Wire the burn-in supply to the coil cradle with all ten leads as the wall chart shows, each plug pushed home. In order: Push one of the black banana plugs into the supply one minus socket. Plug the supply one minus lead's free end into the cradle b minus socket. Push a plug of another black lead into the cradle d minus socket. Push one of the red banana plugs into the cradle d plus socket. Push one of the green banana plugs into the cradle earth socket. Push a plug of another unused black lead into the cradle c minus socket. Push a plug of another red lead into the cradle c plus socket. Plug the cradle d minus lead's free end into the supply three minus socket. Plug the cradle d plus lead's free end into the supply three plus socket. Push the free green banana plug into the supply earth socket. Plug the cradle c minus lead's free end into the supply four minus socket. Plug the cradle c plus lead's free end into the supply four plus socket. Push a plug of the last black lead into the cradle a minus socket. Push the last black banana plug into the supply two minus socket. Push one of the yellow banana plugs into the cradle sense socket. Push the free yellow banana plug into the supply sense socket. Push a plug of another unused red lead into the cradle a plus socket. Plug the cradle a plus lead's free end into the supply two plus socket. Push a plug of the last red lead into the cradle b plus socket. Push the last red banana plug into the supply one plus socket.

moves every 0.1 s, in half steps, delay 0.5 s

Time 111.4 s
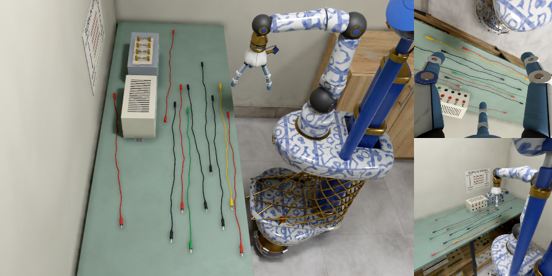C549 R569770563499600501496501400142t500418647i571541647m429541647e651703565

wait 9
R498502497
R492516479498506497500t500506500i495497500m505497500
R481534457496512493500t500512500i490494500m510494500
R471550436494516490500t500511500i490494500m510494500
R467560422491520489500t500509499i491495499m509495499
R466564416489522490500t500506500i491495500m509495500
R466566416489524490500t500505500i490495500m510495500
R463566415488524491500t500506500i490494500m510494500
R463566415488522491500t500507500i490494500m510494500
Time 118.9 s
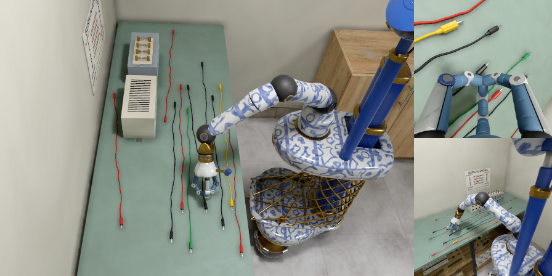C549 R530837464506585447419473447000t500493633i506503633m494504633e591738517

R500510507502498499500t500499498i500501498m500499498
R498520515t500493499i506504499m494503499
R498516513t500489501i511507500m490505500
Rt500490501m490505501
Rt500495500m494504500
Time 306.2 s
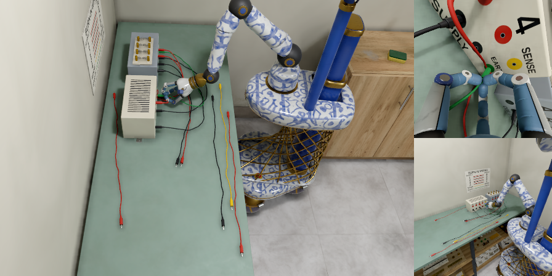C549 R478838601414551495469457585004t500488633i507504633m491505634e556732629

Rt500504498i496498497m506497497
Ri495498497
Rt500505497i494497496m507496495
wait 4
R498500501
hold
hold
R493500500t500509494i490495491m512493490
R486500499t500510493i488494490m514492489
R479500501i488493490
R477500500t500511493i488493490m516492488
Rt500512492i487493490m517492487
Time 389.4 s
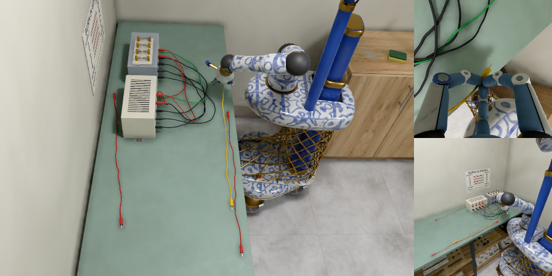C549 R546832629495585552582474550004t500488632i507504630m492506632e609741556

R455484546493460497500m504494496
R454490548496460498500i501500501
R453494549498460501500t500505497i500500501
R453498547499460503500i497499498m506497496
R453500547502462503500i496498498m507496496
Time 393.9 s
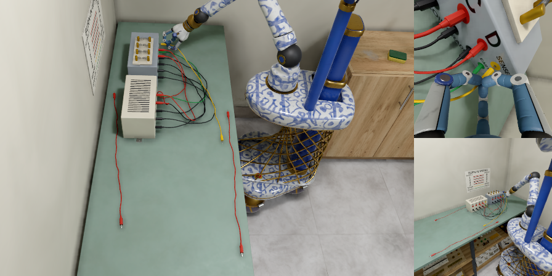C549 R475827683431573500463465586001t500490633i505503630m492505633e580729673

R482500497e492520507
R477500497e483510499
R473500498e481506495
R480500498501500502500e486504497
Re490506499
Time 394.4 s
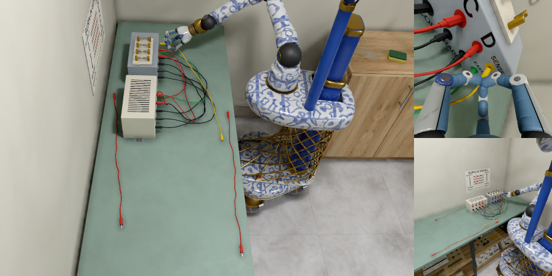C549 R473825684416554495468458585001t500490633i504503630m491505633e596752700

hold
R483500499
R486500499t500516488i486493487
R497500499t500511492i492496493m514493488
R509500499t500500497i503503500m503500496
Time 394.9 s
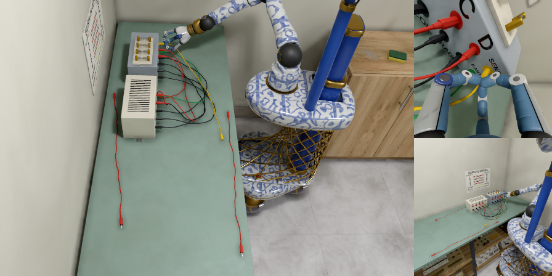C549 R472825684415552495469458585001t500489633i504501629m491504633e595754700

R509500499t500493499i512507503m494505499
R507500500t500491500i512507503m492505500
Rt500492501m491505501
Rt500497501m496502501
hold
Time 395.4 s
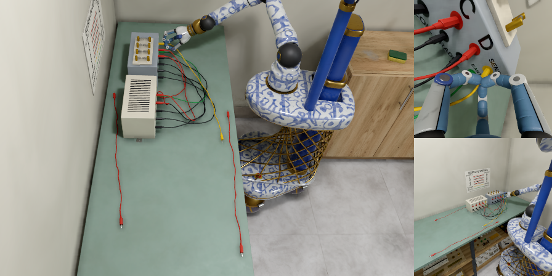C549 R472825684415552495469457585001t500489633i504502630m491504633e596754701

hold
R516482500499500491500
R532466499500500481500
R545456497502500476500
R548456490501498474500
R547468469502490480500
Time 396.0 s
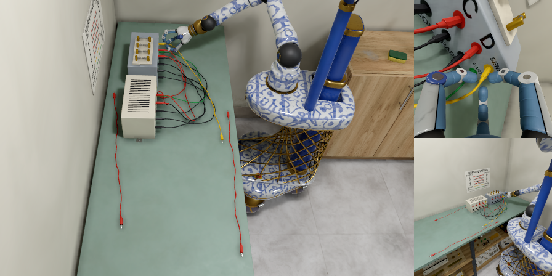C549 R473825684415552495469457585023t500480633i516509633m483510632e597755701

R543482444502480487500
R543498425501472490500
R547506411500466493500
R549510403500464493500
R547512404500462493500
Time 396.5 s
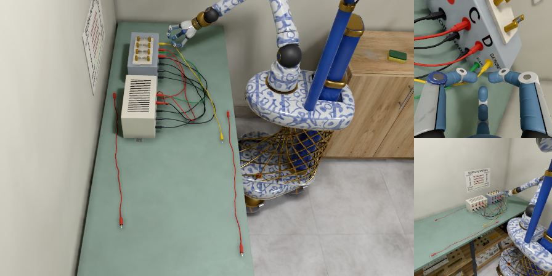C549 R482818683423564494462462584023t500481633i516509633m483510632e596731685

R547514404501462495500
R549514403501462495500
R549514403503462493500
R546514402503462493500
R546514402503462493500
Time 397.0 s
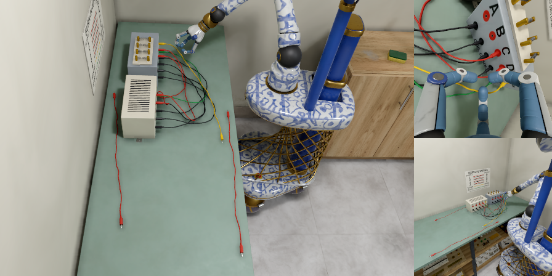C549 R495817660433571476437465569023t500481633i516509633m483510632e600721676

R547514404503464493500
R547514404504464495500
R547512404504464495500
R548512406504464495500
R548514406504464495500
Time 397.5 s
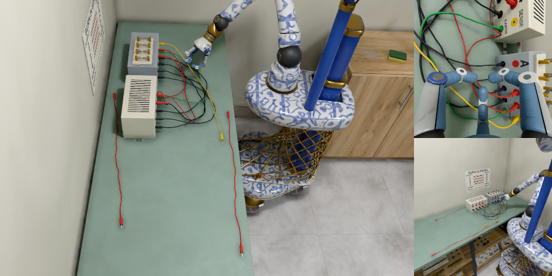C549 R507821637446574460418466546023t500481633i516509633m483510632e600720673

R546514405505462497500
R546514405505462497500
R546514405505464497500
R546514405505464497500
R546516405505464497500
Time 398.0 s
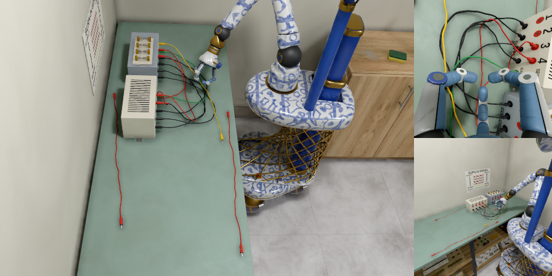C549 R520825610465578448406469516023t500481633i516509633m483510632e594718667

R546518405504464500500
R547520407504464500500
R544520410506466499500
R537518422504472500500
R528514441503478501500
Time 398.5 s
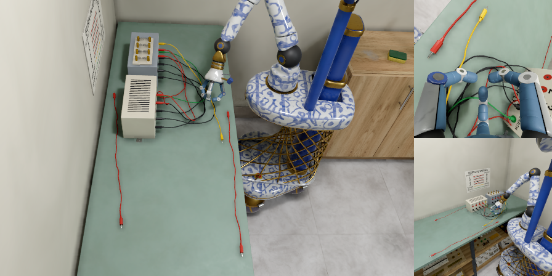C549 R532829585486582444406471482023t500481633i516509633m483510632e583717656

R515508470
hold
R500500500500500500500
hold
hold
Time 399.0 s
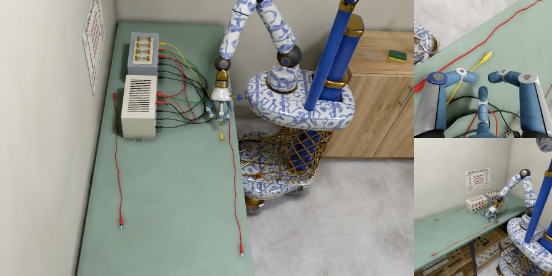C549 R544834560504585447416474453023t500481633i516509633m483510632e571720639

R498520489t500504500i497499500m502499500
R499542479t500502499i498499499m501499499
R500546477500498500500t500504498i495497497m504497498
R501538483t500502500i498499500m503498500
R502530487t500501499i498499499m502499499
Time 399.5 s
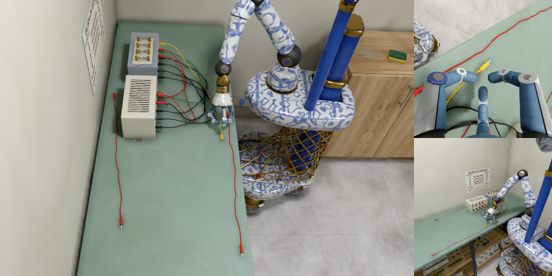C549 R547836557506585448419474448023t500481633i516509633m483510632e569721636

R501526490t500500501i500500501m500500501
R500516496t500501500i499499500m501500500
Rt500503499i496498498m504498498
hold
hold
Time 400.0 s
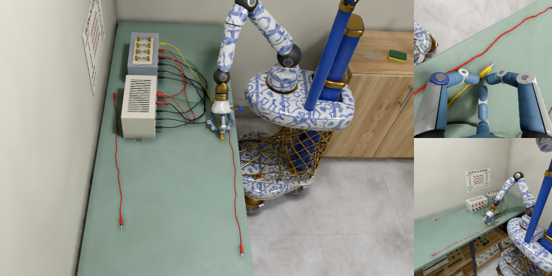C549 R546844552507585447419474447015t500485632i512507631m486508631e561727632

Ri497498499
hold
Rt500501499
hold
hold
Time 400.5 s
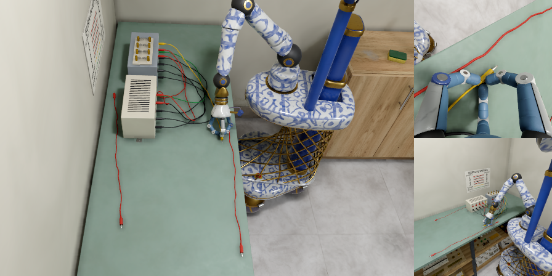C549 R546848551507585447419474448010t500487631i511507631m490506630e558730631

R500490500i499499501
R501476502
R500462504t500502499i498499499m502499500
R499452510t500502500i499499500m501499501
R498442513t500501500
R498442513t500501500
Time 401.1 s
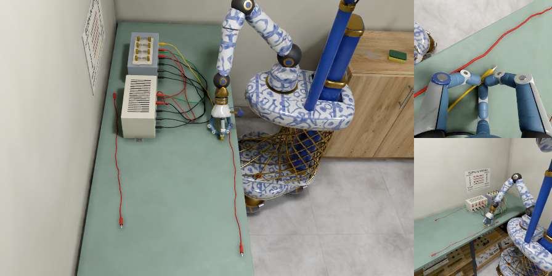C549 R546848551507585447419474448007t500487631i510505630m491506630e558730631

R499462510t500502499i499500499m502498498
R499486503i498499499m502497497
Ri499500500m502498498
Ri499500500m502497498
hold
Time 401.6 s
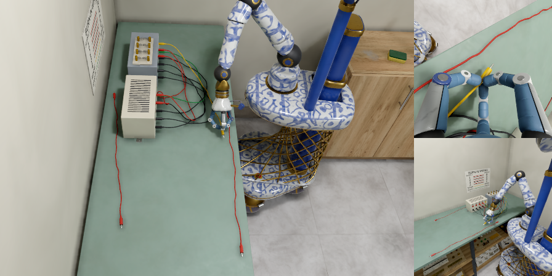C549 R546837553506585448419474448006t500488631i508504630m491506631e566722633

Rt500503499i499500500m503497498
R494490506498510501500
R484476516498522501500m503496498
R478466525496532500500i500500501m501498500
R474466527496538500500t500502499
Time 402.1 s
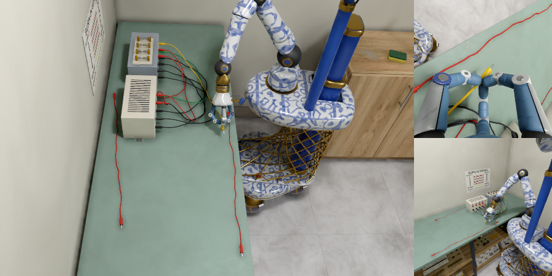C549 R546832554507585448419474448004t500488631i507504630m491506631e570719634

R469468530496538500500m502498499
R467472531494538501500t500503499i499499499m503497498
R464478533494540501500i498499498m503497497
R464484533495538503500t500503498i498499499
R462490534497538502500t500504498i497499499m504496497
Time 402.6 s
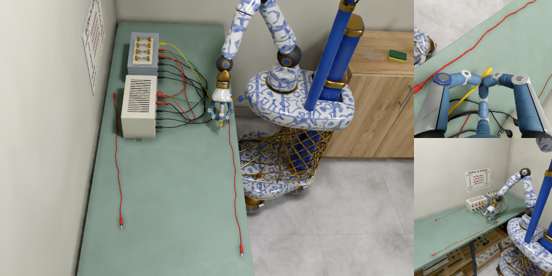C549 R542827558497584445411472463004t500488632i506504630m491506632e578715638

R462494537497538502500t500503498i498499499
R462496537495538503500t500504498
R462498537496540505500
R462500537498540504500
R462500534498538504500
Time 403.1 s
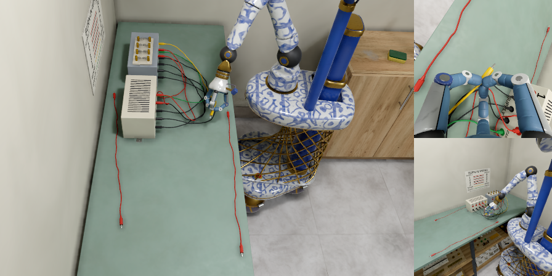C549 R534821565478581446405471495003t500489632i506503630m491506632e585712641

R462500534498538504500i497498499m506496496
R461500535498540504500t500505497i496498498m507495495e490506506
R461500535499540505500e487506506
R461500535499538505500e486506499
R462500534499538505500i496497498
